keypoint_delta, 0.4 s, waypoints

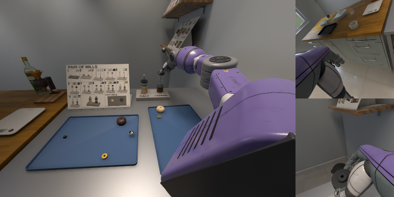R 105 243 789, -54 77 35, 54 0 84, 31, tips 16 15 124, 16 77 125, 6 46 63, -10 44 56. L -500 207 -328, 0 100 0, 78 0 -62, 96, tips 15 12 123, 21 -106 124, 4 -106 125, -13 -107 122. Base. Head -52 31. Camera 1343, 0 51 86, 100 0 0

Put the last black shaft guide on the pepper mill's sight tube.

R500541499509499516491498489t501515498i501486498m500499501r500500500 L500500501500501499500501499 B500500500 E500500
